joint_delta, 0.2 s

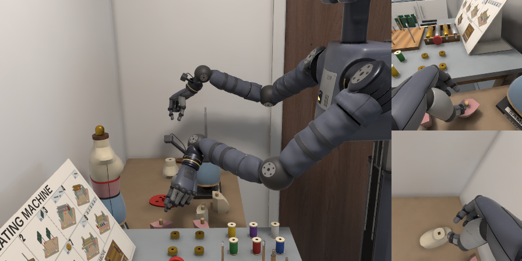R joints 36 50 -17 92 38 -78 52, 619 -431 261, 15 21 -97, 82 -58 0, 10, tips 15 29 124, 15 65 126, 6 43 74, -10 40 66, -22 39 60. L joints 42 -3 -52 65 -17 -109 147, 617 88 117, 54 8 -84, 14 -99 0, 14, tips 15 -26 124, 15 -67 125, 6 -43 75, -10 -40 66, -21 -39 59. Torso joints 716. Base. Camera 488 1152 680, 3 -96 -29, -100 -2 -3

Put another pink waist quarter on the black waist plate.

R501500500499500500500501t500500500i500500500m500500500r500500500l500500500 L511500479460526528524501t500500500i500499500m500500500r500500500l500500500 B500500500
